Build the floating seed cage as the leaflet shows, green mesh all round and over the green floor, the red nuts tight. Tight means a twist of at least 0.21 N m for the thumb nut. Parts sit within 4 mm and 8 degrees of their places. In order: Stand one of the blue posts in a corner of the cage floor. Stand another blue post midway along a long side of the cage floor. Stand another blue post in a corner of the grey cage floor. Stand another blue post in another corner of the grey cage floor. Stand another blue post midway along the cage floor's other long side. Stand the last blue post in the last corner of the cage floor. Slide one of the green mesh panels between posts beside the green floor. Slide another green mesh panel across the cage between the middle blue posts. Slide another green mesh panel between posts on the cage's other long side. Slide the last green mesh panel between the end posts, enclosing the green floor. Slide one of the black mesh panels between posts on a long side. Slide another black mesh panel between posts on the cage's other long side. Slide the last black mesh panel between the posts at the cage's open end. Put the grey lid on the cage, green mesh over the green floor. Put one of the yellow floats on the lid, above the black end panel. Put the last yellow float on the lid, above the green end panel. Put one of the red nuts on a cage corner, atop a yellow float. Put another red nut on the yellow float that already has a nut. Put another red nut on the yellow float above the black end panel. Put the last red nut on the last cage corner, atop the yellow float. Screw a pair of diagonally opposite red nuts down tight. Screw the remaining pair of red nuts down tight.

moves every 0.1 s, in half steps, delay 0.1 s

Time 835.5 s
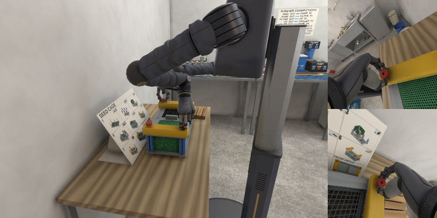C524 R494618557500600499420500560024t516528624i524566626m507567626r490542556l478542551e593570562 L517618465500600500507500600023t514474624i524435626m506436626r490458556l478459551e474545436

R499502503502606499500e422540419 L500500504501584502500
R501500502501606497500 L500500504501584502500
R502500504499606498500 L501500506500584500500
R501500502501580497500 L501500506500566500500
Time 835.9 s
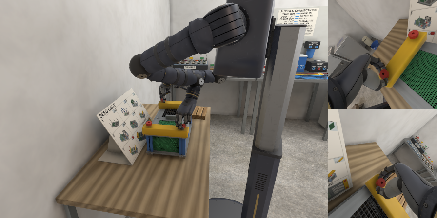C524 R494618557499600500488500599024t516527624i524565626m507566625r490542556l478542551e577579544 L517618465500600500564500577023t514474624i524436625m506437625r490458556l478459551e475540445

R502500499501538497500 L503500505502532499500
R503500501 L503500505
R503500501500500500500
hold
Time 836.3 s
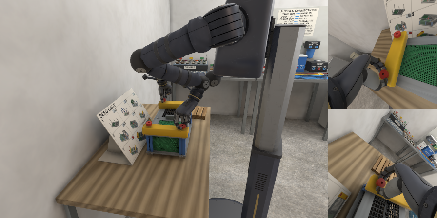C524 R494618557500600500525500597024t516527624i524565625m507566625r490542556l478542551e568580536 L517618465500600500584500554023t513475624i524436625m506437625r490458556l478459551e476536449

L501500502500500500500
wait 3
L500500500500500500500
hold
hold
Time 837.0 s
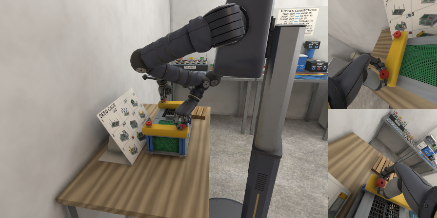C524 R494618557500600500525500597024t516527624i524565625m507566625r490542556l478542551e568580536 L516618465500600499584501554023t513475624i524437625m506437625r490458556l478459551e476536449

hold
R503500501500496500500t500508499i500497499m499496499 L502500504503496501500t502492499i499505499m500504499
R503500501500492500500t500502500i500499500m500499500 L503500505503494501500t500498500i500502500m500501500
R503500501500490500500t500499500i500501500m500501500 L503500505502492499500t500501500i500499500m500499500
R501502502500482500500t500498500i500502500m500502500 L503500505500486500500t500502500i500498500m500498500
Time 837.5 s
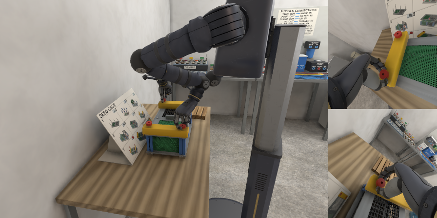C524 R494618557500600500523500597025t516526625i524566626m506566626r490542556l478542551e568580537 L517618465500600500583500556024t513476624i524436626m506436626r490458556l478459551e476536449

R501502502498448501500t499497500i500503500m500504500 L503500505500460500500t501504500i500497500m500497500
R501500502498414501500t499496500i500505500m500505500r500500501 L502500504502432499500t501505500i500495500m500496500
R503500501500398500500t499495500i500505500m500505500r500499504l500498504e583480578 L503502501500420500500t501503500i500493499m500493499r500502503l501502503
R502500499500394500500l500499503 L502502499500418500500t501500500i500495500m500494499r500502506l501502505
